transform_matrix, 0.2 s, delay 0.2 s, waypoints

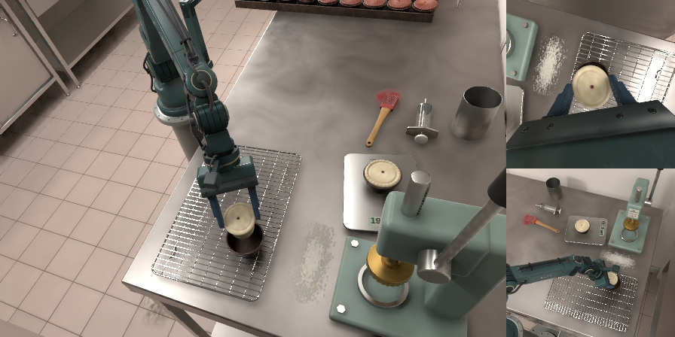R 363 -375 112, 22 -38 -90, -86 -50 0, 65. Camera 611 -684 736, -33 54 -78, 93 34 -15
matrix: 0.452 -0.864 0.220 0.363 -0.776 -0.503 -0.382 -0.375 0.441 0.002 -0.898 0.112; gripper: 0.065

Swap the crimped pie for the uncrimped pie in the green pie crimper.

matrix: 0.466 -0.856 0.225 0.371 -0.769 -0.517 -0.376 -0.389 0.438 0.002 -0.899 0.100; gripper: 0.064
